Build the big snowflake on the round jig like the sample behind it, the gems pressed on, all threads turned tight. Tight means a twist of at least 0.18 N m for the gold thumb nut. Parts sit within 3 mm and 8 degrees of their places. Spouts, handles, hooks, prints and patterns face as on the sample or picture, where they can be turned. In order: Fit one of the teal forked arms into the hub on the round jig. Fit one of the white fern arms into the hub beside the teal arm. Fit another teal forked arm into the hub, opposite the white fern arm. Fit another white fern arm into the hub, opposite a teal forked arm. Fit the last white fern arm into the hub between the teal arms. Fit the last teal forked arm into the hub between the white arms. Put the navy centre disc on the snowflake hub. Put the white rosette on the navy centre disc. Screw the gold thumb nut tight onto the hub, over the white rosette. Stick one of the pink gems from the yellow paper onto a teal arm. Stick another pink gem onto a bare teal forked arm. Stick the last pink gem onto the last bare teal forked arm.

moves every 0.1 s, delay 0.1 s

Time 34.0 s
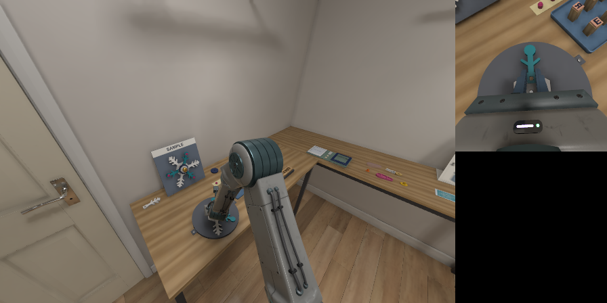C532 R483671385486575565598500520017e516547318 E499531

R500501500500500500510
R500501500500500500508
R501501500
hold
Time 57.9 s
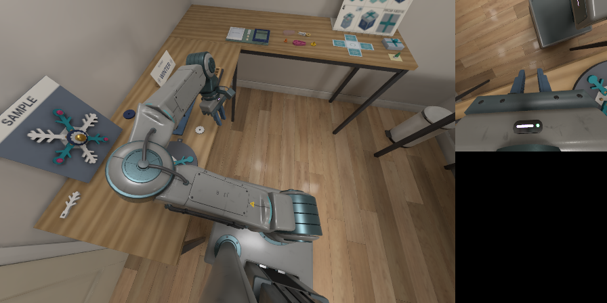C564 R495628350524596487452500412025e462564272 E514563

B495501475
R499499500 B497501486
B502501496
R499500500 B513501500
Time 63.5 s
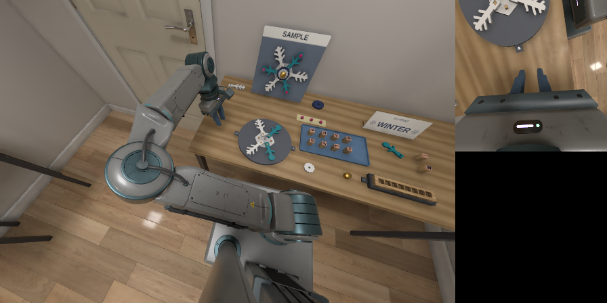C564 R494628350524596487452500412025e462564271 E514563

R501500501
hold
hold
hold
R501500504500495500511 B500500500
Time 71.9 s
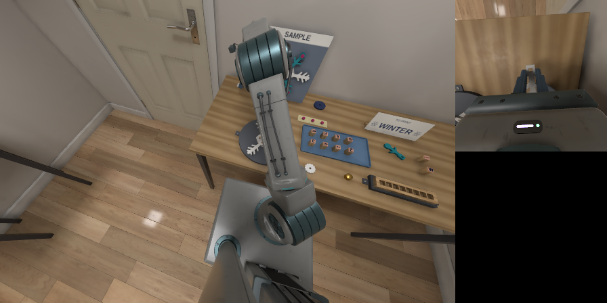C564 R520635407480598505529501596017e520542321 E514563

R524501449500502500500
R524500449
R524500449499501499500
R524500449499501499500
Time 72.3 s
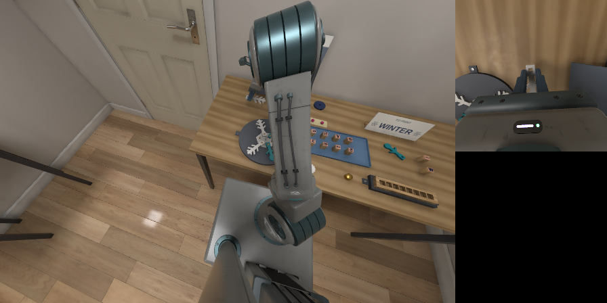C564 R530635386481598506530500595017e525530307 E514563

R524500449499502500500
R524500449
R524500449499501500500
R523500449499501500500
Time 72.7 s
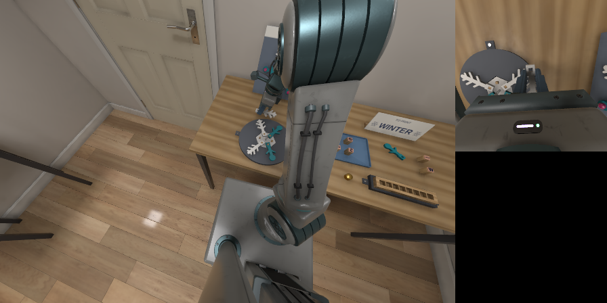C564 R540635364481598506532501595017e532521293 E514563

R524501450499502500500
R523502451
R520508458
R515514468500501500500
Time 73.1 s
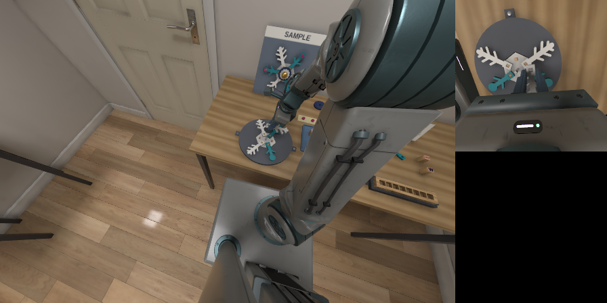C564 R549635344481598506534501594017e541516279 E514563

R510519481
R505520490
R502514497
hold
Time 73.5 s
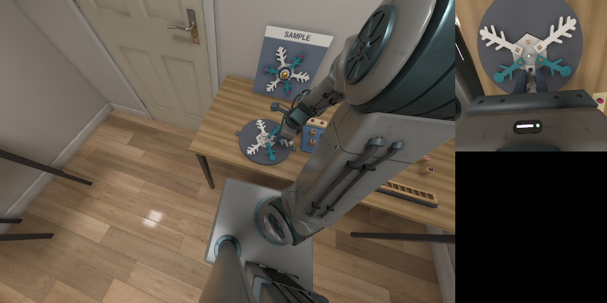C564 R553643336481598506535501594017e541517282 E514563

hold
hold
hold
hold
R500504500500499500500
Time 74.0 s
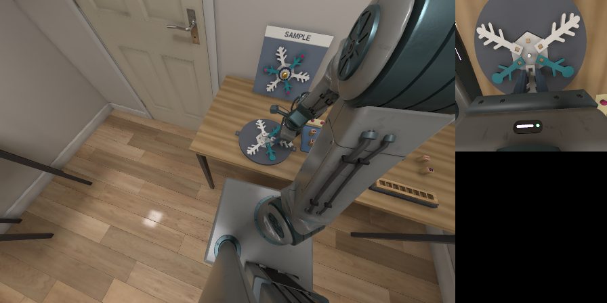C564 R553643336481598506535501594017e541517282 E514563

R499508501500498499500
R499510501
R500509500
R500506499
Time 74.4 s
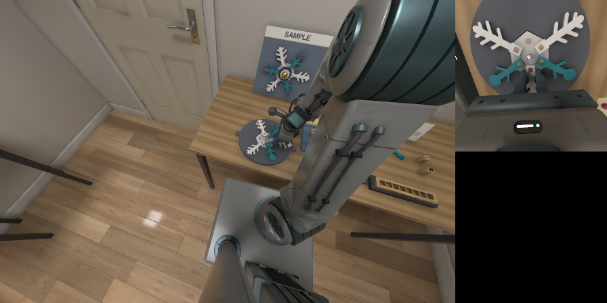C564 R553647336482598506533501594017e540518286 E514563

R500503499500501500500
hold
hold
R500501499499500501510
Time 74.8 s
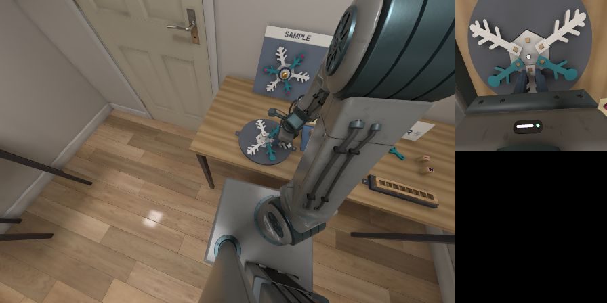C564 R553647336482598506534500594017e540518287 E514563

R500501499499500500508
R500501499500500500500
R500501500
hold
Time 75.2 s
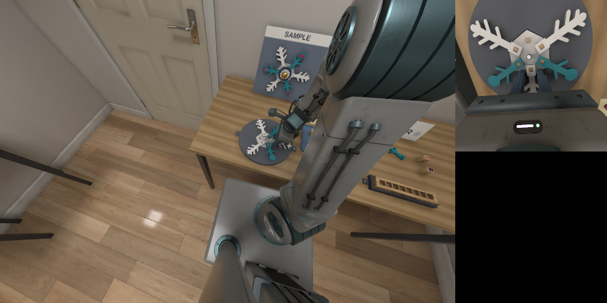C564 R553647336481598506534501594025e540518287 E514563

hold
R500490500
R502479499500501500511
R511469498500502501500
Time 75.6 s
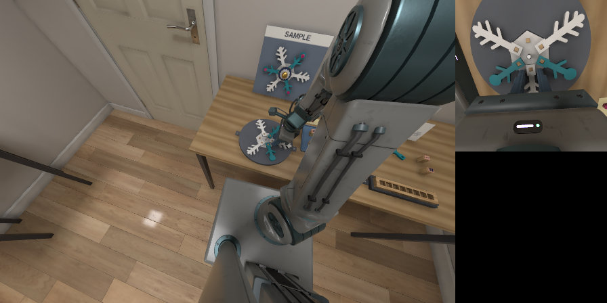C564 R553643336481598506535501594035e541517282 E514563

R524468496501503501500
R538479494502505502500
R548492491502507503500
R553499491502507503500
